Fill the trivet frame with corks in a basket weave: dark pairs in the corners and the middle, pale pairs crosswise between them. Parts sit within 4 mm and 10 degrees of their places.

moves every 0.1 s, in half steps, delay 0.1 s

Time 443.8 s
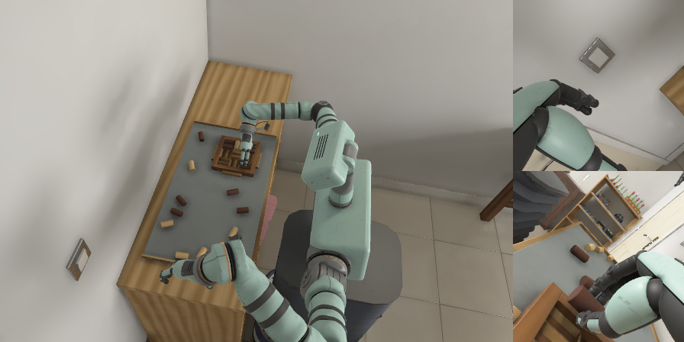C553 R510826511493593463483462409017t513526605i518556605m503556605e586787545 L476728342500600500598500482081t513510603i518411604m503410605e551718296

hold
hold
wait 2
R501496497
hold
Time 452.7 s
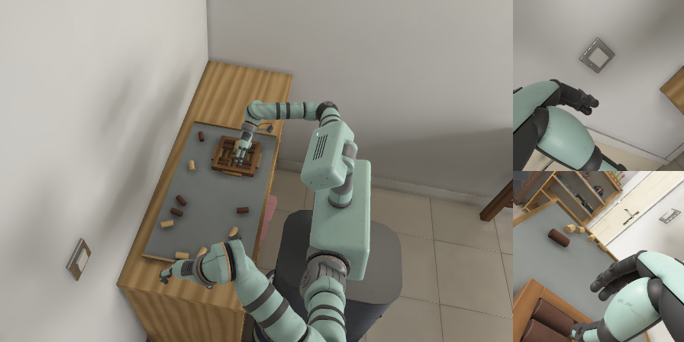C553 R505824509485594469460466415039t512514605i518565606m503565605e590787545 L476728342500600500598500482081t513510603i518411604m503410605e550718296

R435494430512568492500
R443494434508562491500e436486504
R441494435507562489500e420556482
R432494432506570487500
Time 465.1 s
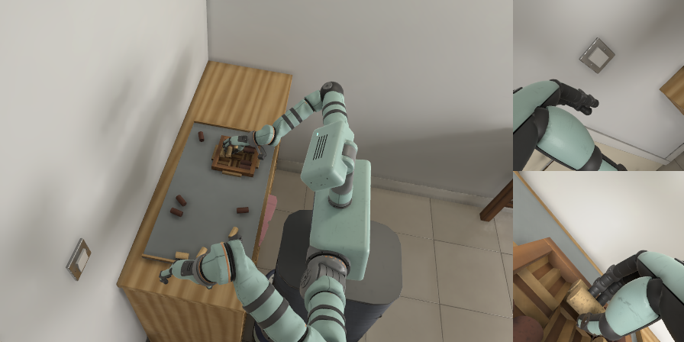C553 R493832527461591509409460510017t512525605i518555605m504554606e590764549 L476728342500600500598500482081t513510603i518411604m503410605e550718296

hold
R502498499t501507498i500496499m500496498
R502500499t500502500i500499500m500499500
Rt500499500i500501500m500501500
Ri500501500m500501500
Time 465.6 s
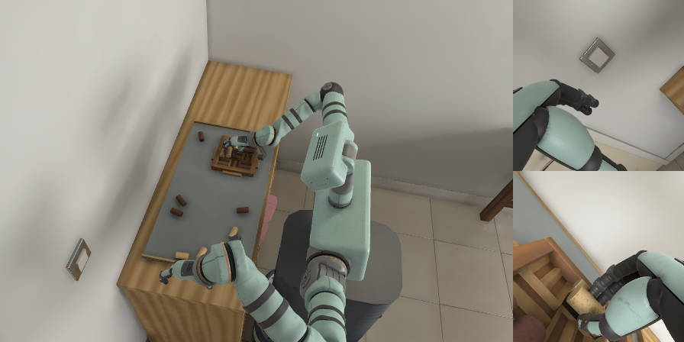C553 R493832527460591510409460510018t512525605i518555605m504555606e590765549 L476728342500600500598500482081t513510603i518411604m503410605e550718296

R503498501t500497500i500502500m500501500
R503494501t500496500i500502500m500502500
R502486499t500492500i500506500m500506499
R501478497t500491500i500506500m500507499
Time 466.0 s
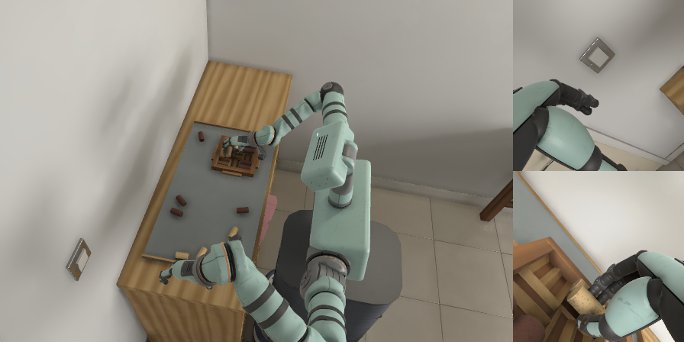C553 R493832527461591509409460510022t512523604i518558606m504557606e590765549 L476728342500600500598500482081t513510603i518411604m503410605e550718296

R499466490500496500500t501495500i500503500m500504499
R495460477499490498500
R482468445500478494500
R470478413499466492500
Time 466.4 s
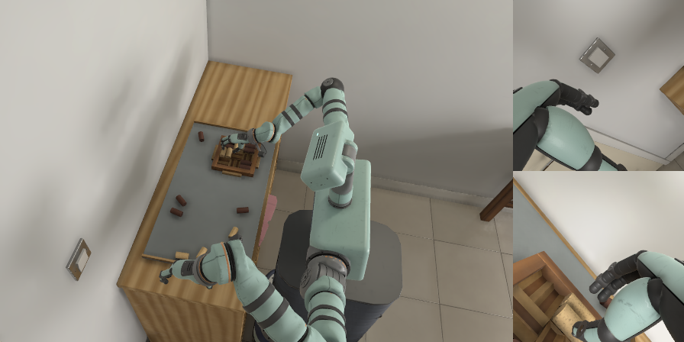C553 R493826525461592508408460507034t512516604i518563606m504563605e589759549 L476728342500600500598500482081t513510603i518411604m503410605e550718296

R460488391499458490500
R459494379498452488500
R457496373499450485500
R457496373502450487500e392520485
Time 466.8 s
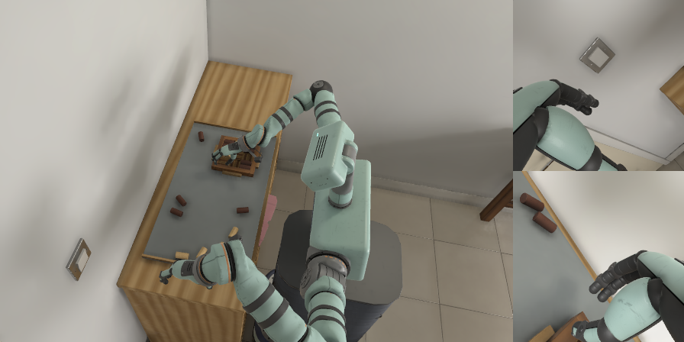C553 R485823502468595497408468479034t512516604i518562606m504563605e577765549 L476728342500600500598500482081t513510603i518411604m503410605e550718296

R456494371503450489500e382516473
R456494371505450488500
R456496371505450488500
R456496371506450487500
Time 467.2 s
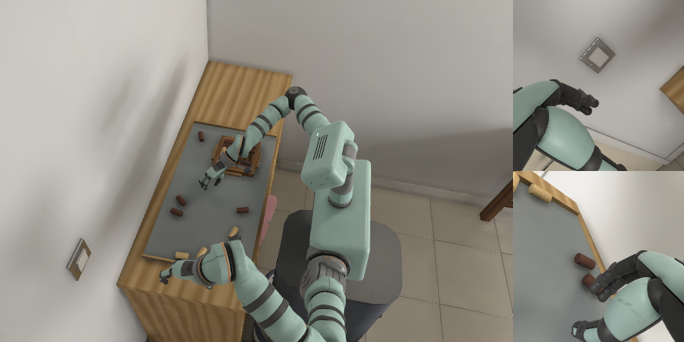C553 R476823473480597490420478445034t512516604i518562606m504563605e552769543 L476728342500600500598500482081t513510603i518411604m503410605e551718296

R458496371507450489500
R459496373508452491500
R457498373510452492500
R457500373510452492500
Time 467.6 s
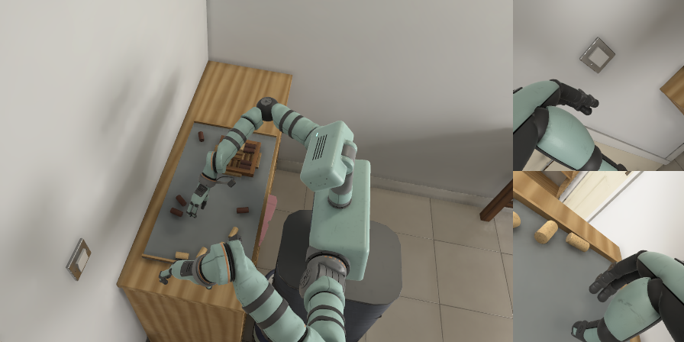C553 R467823444492599491445488417034t512516604i518562606m504563605e526769525 L476728342500600500598500482081t513510603i518411604m503410605e551718296

R460510376509452495500
R466520387510456497500
R475522416508468498500
R485518448504482499500
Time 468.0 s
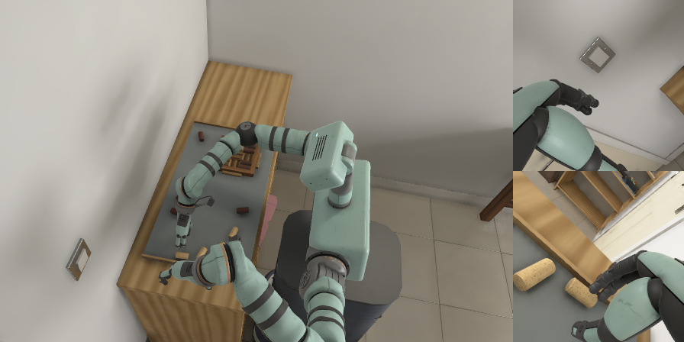C553 R458826417500600498478498402034t512516604i518562606m504563605e509773495 L476728342500600500598500482081t513510603i518411604m503410605e551718296

R495510478501492502500
R501502497501498502500
hold
hold
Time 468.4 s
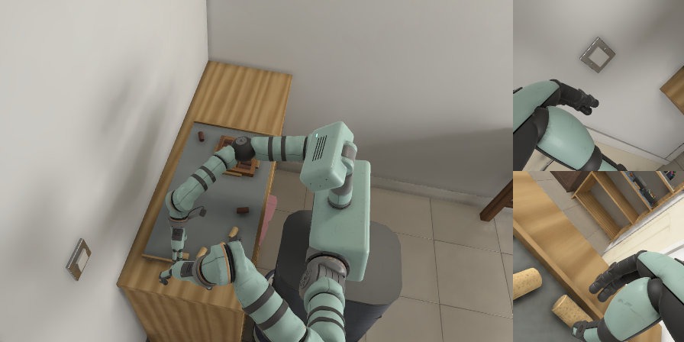C553 R456829409500600500488500401034t512516604i518562606m504563605e507776484 L476728342500600500598500482081t513510603i518411604m503410605e551718296

hold
hold
R503496503
R504496505
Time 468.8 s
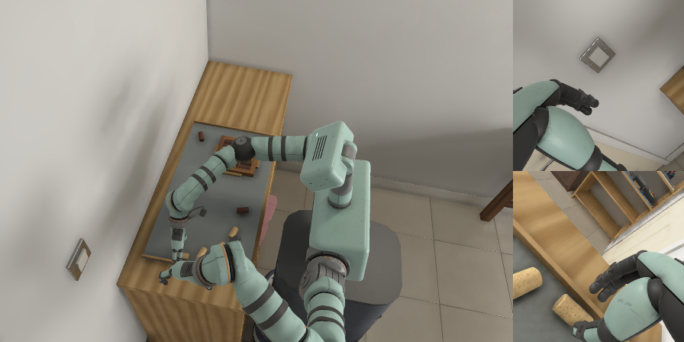C553 R456829409500600500487500401034t512516604i518562606m504563605e507776484 L476728342500600500598500482081t513510603i518411604m503410605e551718296

hold
hold
hold
R503518501t500503500i500496500m500497500
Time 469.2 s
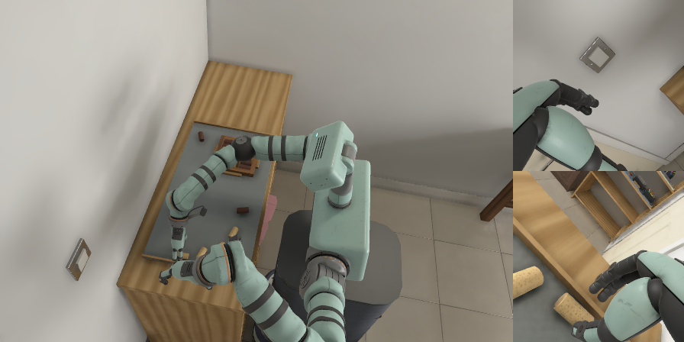C553 R456829410500600500487500401034t512516604i518562606m504563605e508776485 L476728342500600500598500482081t513510603i518411604m503410605e551718296

R504538501500498500500t500506500i500494500m500495500
R504530501i500494500
R504512501t500505500i500494500m500495500
R503504501t500504500i500494500m500497501
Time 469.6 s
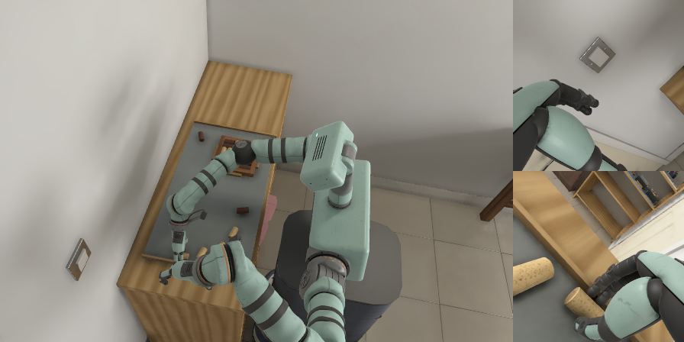C553 R457835409500600500488500401023t513521604i518556606m504557604e508779483 L476728342500600500598500482081t513510603i518411604m503410605e551718296

Rt500504500i500494500m500497501
Rt500501500i500498500m500502501
Rt500505499i500497499m500501500
Rt501509498i499495498m500500499
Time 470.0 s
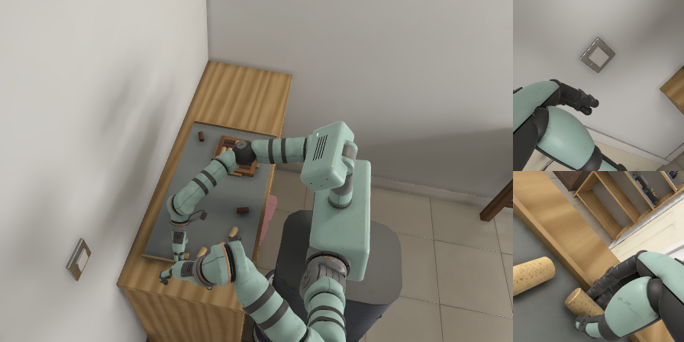C553 R457835409500600500488500401019t513522605i518553606m504553605e508780483 L476728342500600500598500482081t513510603i518411604m503410605e551718296

R501498502
R501486502t501510498i499493498m500498500
R503470503
R508452510500504500500i500493498
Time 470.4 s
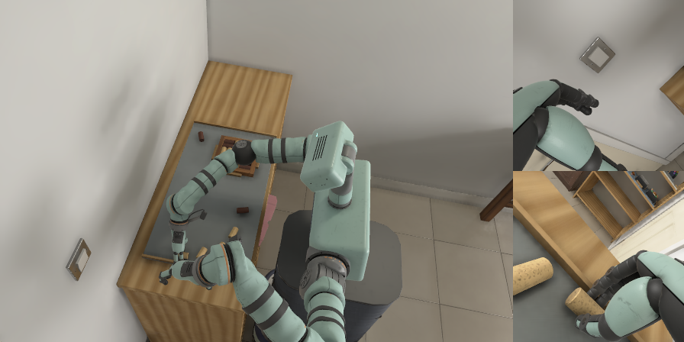C553 R456834409500600500488500401017t513523605i517553606m504554605e508779483 L476728342500600500598500482081t513510603i518411604m503410605e551718296

R513442521502508499500
R528452548504520501500e506452563
R544472576508532498500
R552486597509538495500
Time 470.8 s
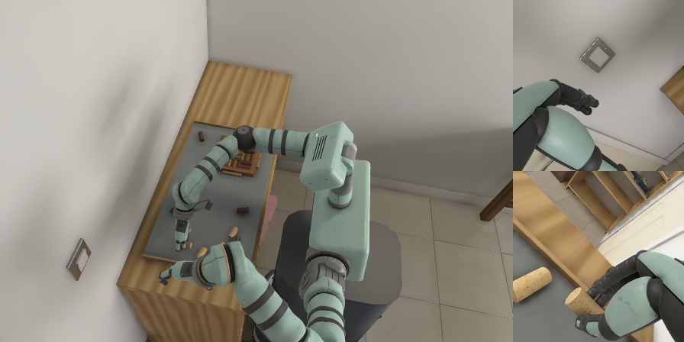C553 R460824417500600503476503403017t513523605i518553606m504553605e508771493 L476728342500600500598500482081t513510603i518411604m503410605e551718296

R557494605509542495500
R558496609510546492500
R558498609510546493500
R561498611510546491500
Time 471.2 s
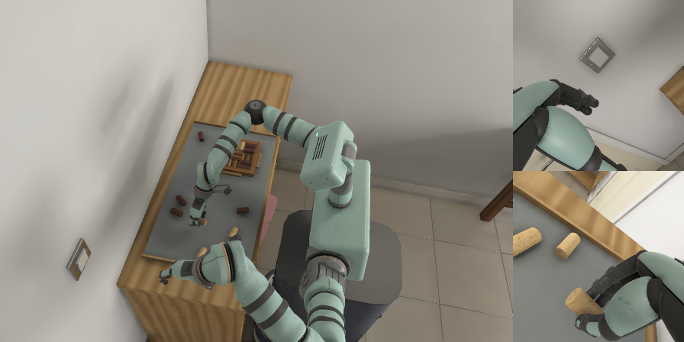C553 R472823441506599509446511416017t513523605i518553606m504553605e518761515 L476728342500600500598500482081t513510603i518411604m503410605e551718296

R559498611510546491500
R559498611509546489500
R559500611509546489500
R559500611509546489500
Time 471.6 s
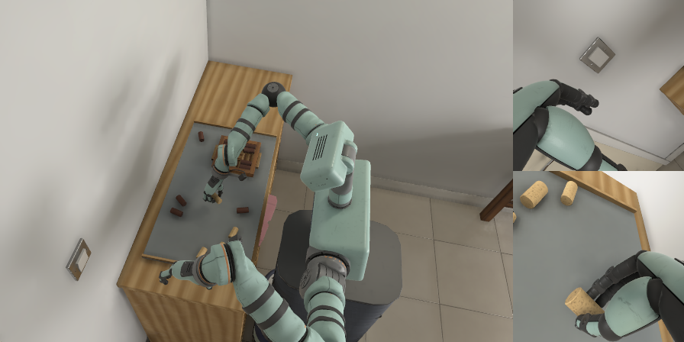C553 R485823466516598511422519441017t513523605i518553606m504553605e533754532 L476728342500600500598500482081t513510603i518411604m503410605e551718296

R557498612506546487500
R557498612505546488500
R557498612505546488500
R558500614504546486500
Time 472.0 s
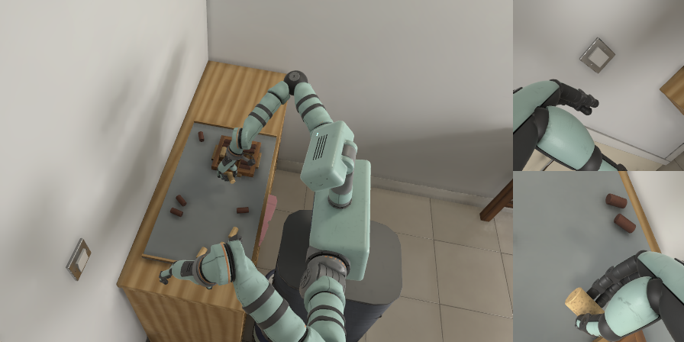C553 R497823490527596507408528472017t513523605i518553606m504553605e553748542 L476728342500600500598500482081t513510603i518411604m503410605e551718296

R558502614504546486500
R557508610502544487500
R552514603500542487500
R539514576501530491500
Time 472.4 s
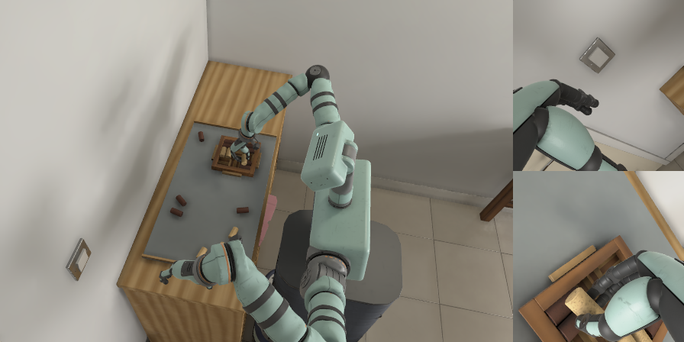C553 R509825515537593497407537505017t513523605i518553606m504553605e572744546 L476728342500600500598500482081t513510603i518411604m503410605e550718296

R526510546501518496500
R513504521501510497500
R504500505
R502498499
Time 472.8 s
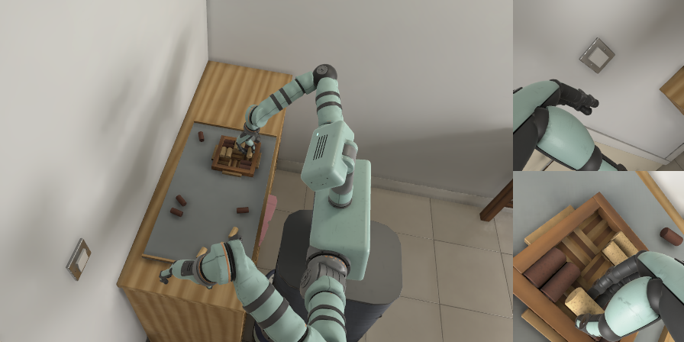C553 R514827524540592492410540517017t513523605i518553606m504553605e579742547 L476728342500600500598500482081t513510603i518411604m503410605e550718296

hold
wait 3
R499496498
hold
hold
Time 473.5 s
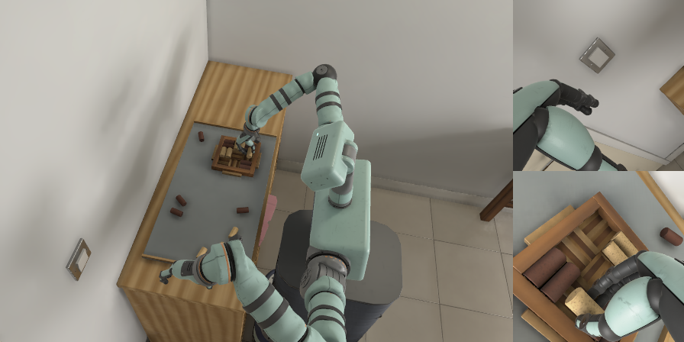C553 R513827524540592493410540517017t513523605i518553606m504553605e579743547 L476728342500600500598500482081t513510603i518411604m503410605e551718296

hold
R505506496503500503500
R507516496506500504500
R505518496506500504500
R505518496
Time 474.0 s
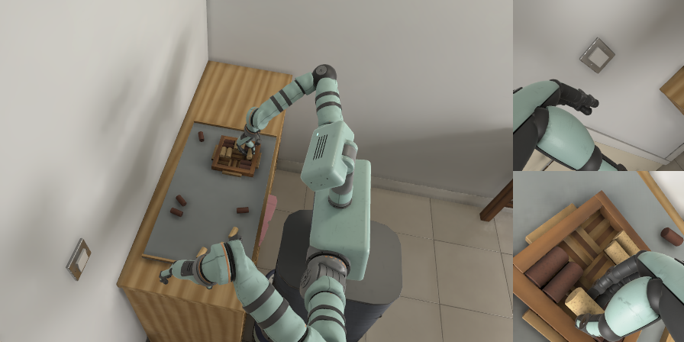C553 R514829523538592495409538518017t513523605i518553606m504553605e579743547 L476728342500600500598500482081t513510603i518411604m503410605e551718296

R504512499
R504508499
hold
hold
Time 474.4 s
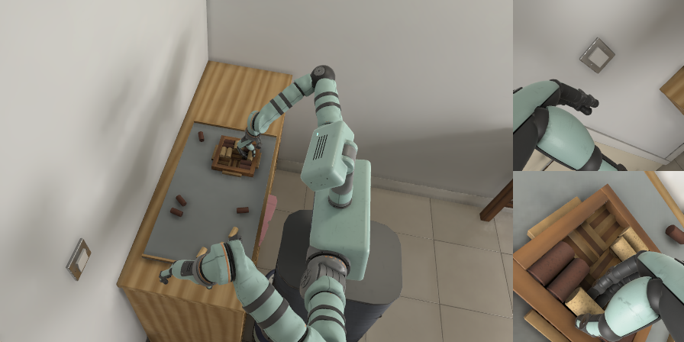C553 R514832523537593496409537518017t513523605i518553606m504553605e578744547 L476728342500600500598500482081t513510603i518411604m503410605e551718296

hold
R502498499t500504499i500497499
R502500499t500499500i500499500m500499500
Ri500501500m500501500
Rt500499500i500502500m500502500
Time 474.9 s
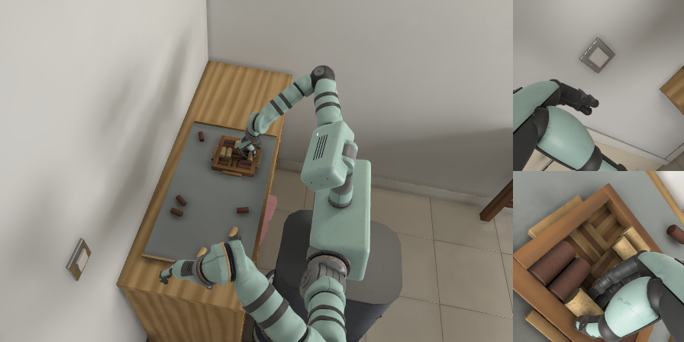C553 R514833523537593496409537518019t512521605i518552606m504553605e577744547 L476728342500600500598500482081t513510603i518411604m503410605e551718296

R502498499t500499500i500503500m500503500
R502494499t500498500i500504500m500504500
R502486499t500493500i500512500m500509500
R502476499t500493500
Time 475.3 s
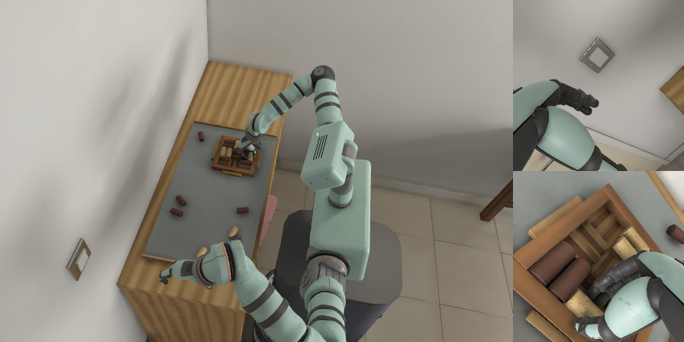C553 R514832523537593496409537518024t512520605i518556606m504557605e578744547 L476728342500600500598500482081t513510603i518411604m503410605e550718296

R499464492i500507500m500506501
R493456477501502502500
R481464447500504506500m500501500
R469478418501504508500e447502498
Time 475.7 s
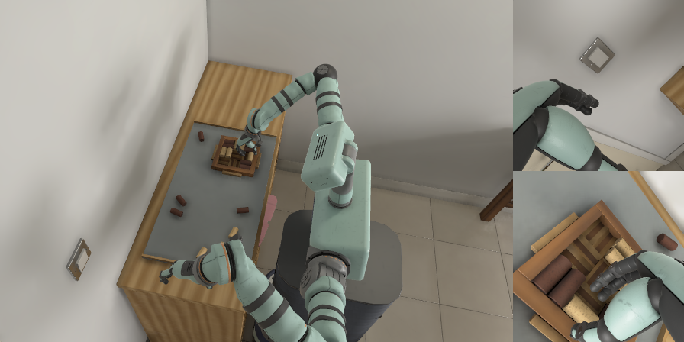C553 R513825519536593496409536519038t512514605i518565606m504564606e579742547 L476728342500600500598500482081t513510603i518411604m503410605e551718296

R460488397501506510500
R454494384502508512500
R455498380502508512500
R457498379502508512500
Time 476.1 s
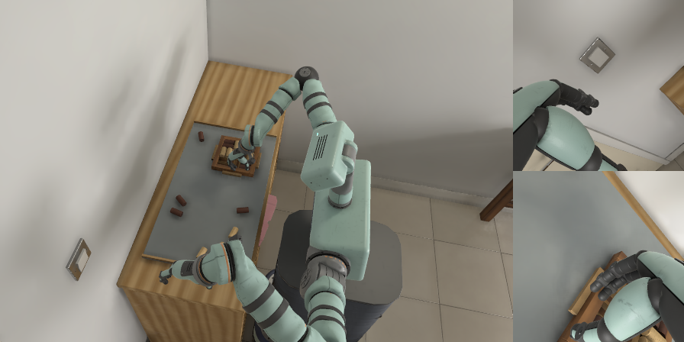C553 R504823495528596495407528524039t512514605i518565606m504564605e562745545 L476728342500600500598500482081t513510603i518411604m503410605e550718296

R457496379502508512500
R457496379502510512500e374514427
R455496380502510512500e378506409
R457498379502508514500
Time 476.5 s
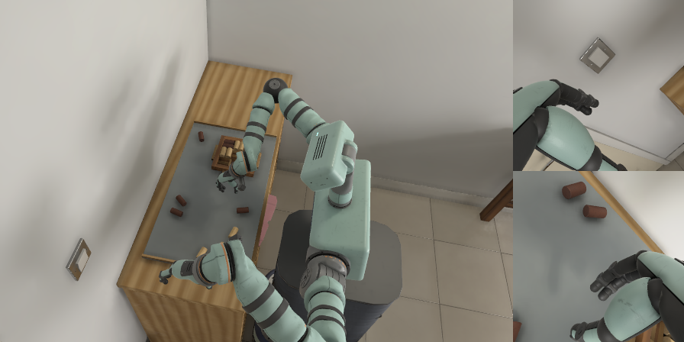C553 R494823468519598496407520531039t512514605i518565606m504564605e534749532 L476728342500600500598500482081t513510603i518411604m503410605e551718296

R457498379502508514500
R455496380502508512500
R457498381502508512500
R457500381502508512500
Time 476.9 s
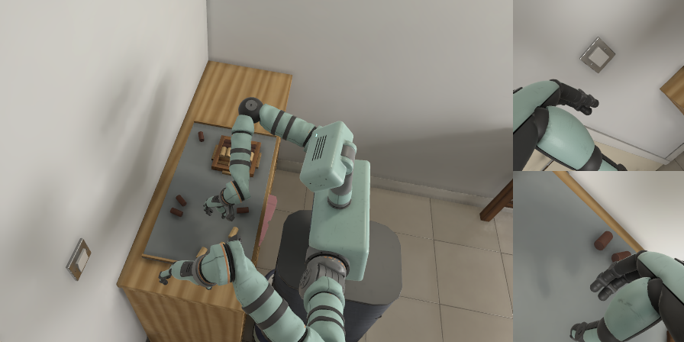C553 R484823441510599498408510537039t512513605i518565606m504565605e513750506 L476728342500600500598500482081t513510603i518411604m503410605e551718296

R459512385502506512500
R462522395502506512500
R473522423501506510500
R483518453
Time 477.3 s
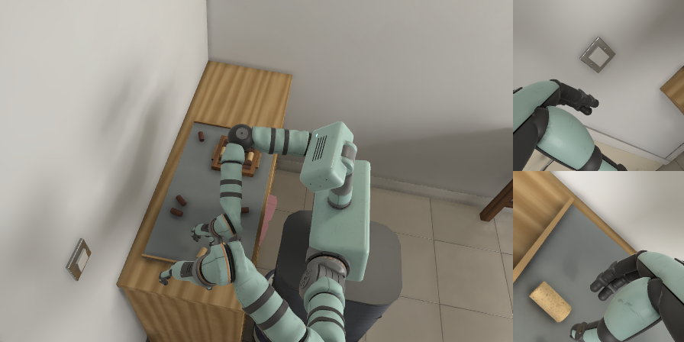C553 R475827416502600500409502542039t512513605i518565606m504565605e505753478 L476728342500600500598500482081t513510603i518411604m503410605e551718296

R492510482
R499502498499500503500
R503498503
hold
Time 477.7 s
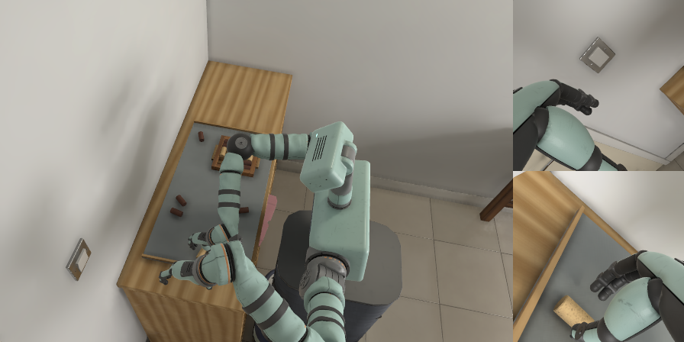C553 R473829412500600500410500543039t512513605i518565606m504565605e505757470 L476728342500600500598500482081t513510603i518411604m503410605e551718297

hold
hold
hold
R501498504
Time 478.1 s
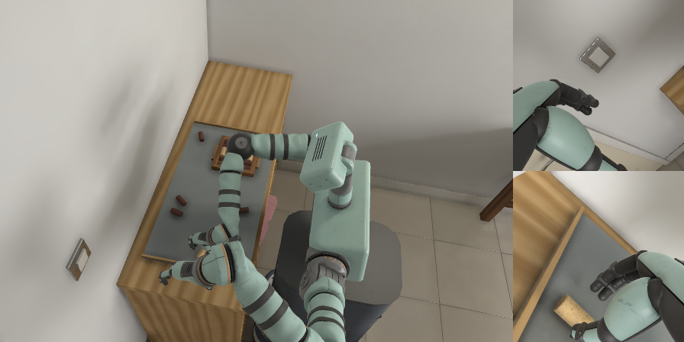C553 R473829412500600500410500543039t512513605i518565606m504565605e505756470 L476728342500600500598500482081t513510603i518411604m503410605e551718296

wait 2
R503496501
hold
R503506501t500506500i500494500m500495500
R504522501
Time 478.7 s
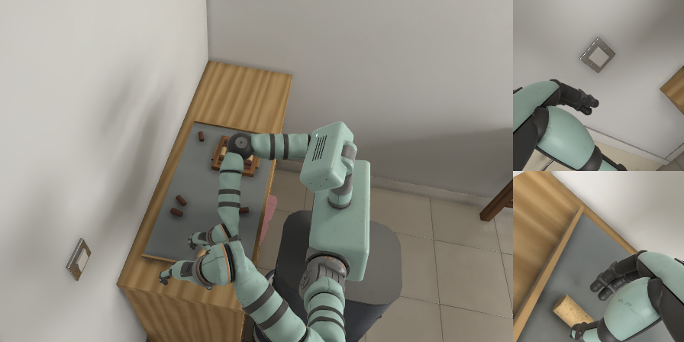C553 R473829412500600500410500543039t512513605i518565606m504565605e505757471 L476728342500600500598500482081t513510603i518411604m503410605e551718296

R504528501t500506500i500494500m500495500
R504522501500498500500t500506500i500494500m500495500
R503512503t500506500i500494500m500495500
Rt500506500i500494500m500495500
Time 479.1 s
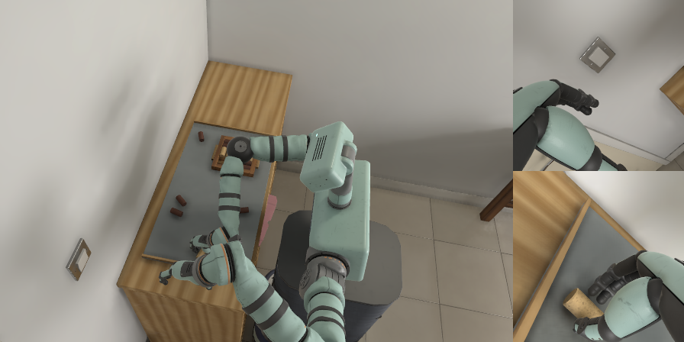C553 R473835412500600500409500543025t512520605i518558606m504558605e505760470 L476728342500600500598500482081t513510603i518411604m503410605e551718296

R503498501t500505500i500493500m500495500
Rt500501499i500499499m500497500
Rt501506498i500496498m500499499
Rt501511497i499494498m500499499
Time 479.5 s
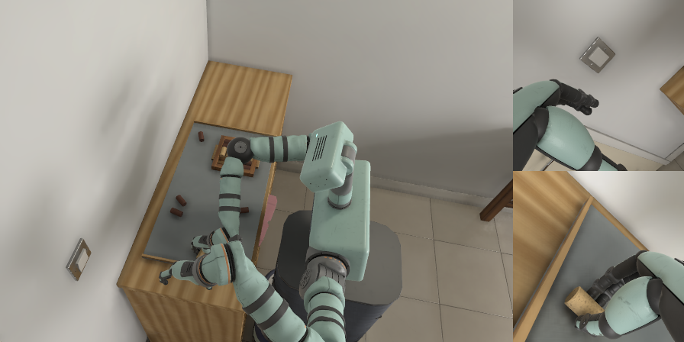C553 R473835412500600500409500542019t512522605i518553606m504554606e505761470 L476728342500600500598500482081t513510603i518411604m503410605e551718296

R501490502t501512497
R503476501t501510497m500498499
R504460505t501509498i500493498
R507448515499500498500m500497499
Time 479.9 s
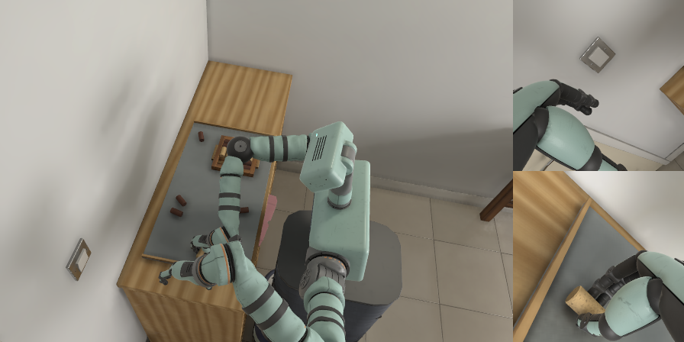C553 R473833412500600500409500542017t512524604i517554606m504555605e505759470 L476728342500600500598500482081t513510603i518411604m503410605e551718296

R514450537497498497500
R525464572496496493500
R532478599496494489500
R538490616496492489500e532498626
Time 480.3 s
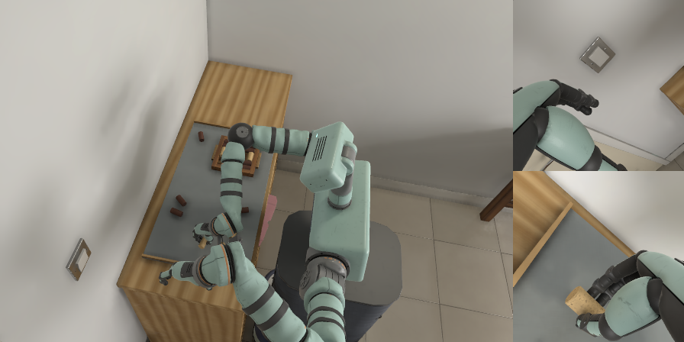C553 R476824421502600498409503541017t512524605i518554606m504555605e505752481 L476728342500600500598500482081t513510603i518411604m503410605e551718296

R542498623496492487500
R543498625496492487500
R542498623496492487500
R540500624496492487500
